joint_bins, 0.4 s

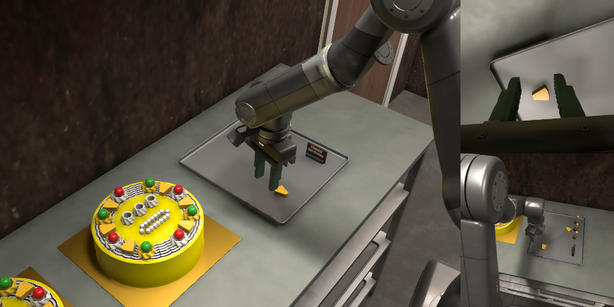R joints 6 42 91 0 47 -73, 530 -114 82, 0 0 -100, 92 -39 0, 38. Torso joints 438. Base. Camera 206 617 813, 38 -67 -64, -85 -52 3

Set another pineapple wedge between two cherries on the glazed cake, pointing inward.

148 138 132 128 113 72 88 128 128 128 128
